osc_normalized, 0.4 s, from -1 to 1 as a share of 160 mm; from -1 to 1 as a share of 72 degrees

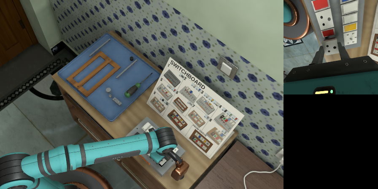R 442 -313 92, 0 0 -100, 99 -17 0, 44. Camera 33 -493 1500, 39 27 -88, 58 -82 0

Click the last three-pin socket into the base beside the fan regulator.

[0.000, 0.000, -0.136, 0.001, -0.007, 0.001, 0.38]
